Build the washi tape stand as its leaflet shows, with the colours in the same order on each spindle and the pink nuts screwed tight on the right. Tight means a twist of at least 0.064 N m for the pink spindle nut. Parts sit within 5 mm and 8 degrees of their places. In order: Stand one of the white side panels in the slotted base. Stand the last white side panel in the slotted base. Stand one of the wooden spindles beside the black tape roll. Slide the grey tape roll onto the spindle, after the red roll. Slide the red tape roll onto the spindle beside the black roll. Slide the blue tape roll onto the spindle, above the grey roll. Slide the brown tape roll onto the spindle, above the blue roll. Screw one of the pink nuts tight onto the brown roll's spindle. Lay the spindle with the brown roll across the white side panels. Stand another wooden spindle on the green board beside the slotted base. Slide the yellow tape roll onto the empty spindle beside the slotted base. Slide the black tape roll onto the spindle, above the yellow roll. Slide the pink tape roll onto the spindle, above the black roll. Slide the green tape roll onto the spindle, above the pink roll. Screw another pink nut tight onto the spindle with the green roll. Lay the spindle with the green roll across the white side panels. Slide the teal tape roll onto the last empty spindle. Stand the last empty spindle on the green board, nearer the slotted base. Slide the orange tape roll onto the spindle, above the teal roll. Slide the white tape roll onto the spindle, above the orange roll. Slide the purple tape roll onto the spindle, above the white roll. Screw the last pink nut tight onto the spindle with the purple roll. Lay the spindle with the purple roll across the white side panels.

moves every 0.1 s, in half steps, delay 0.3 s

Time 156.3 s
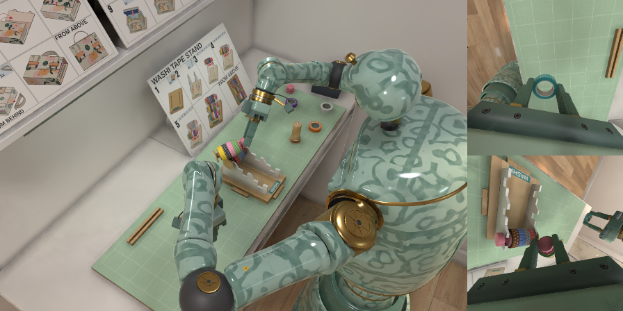C547 R512724467466574442525448419028e591708535 L484733397500600500437500578044e490670325

R534536526526444549500
R525540519520458536500
R514540511511476520500
R508526503505490509500
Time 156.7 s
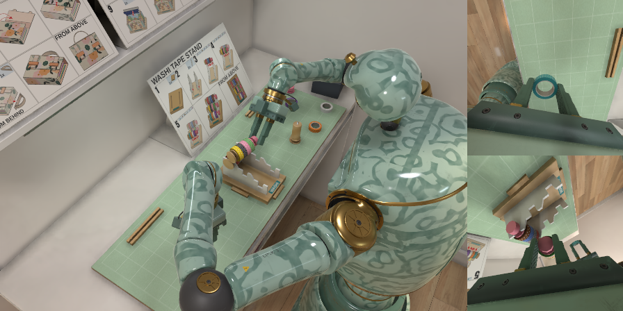C547 R520729473463572441574484434028e604709539 L484733397500600500437500578044e490670325

L502500500500502500500
hold
hold
hold
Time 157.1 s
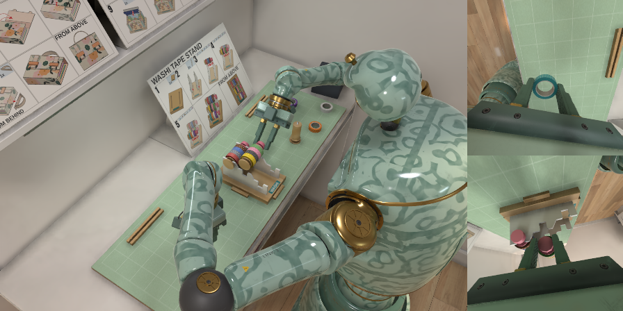C547 R523736476463571440584499447028e608710539 L484733397500600500437500578044e490670325

R500498500
R498502498500498502500 L500498498
R499510496498498502500
R499518496498500502500
R498518498
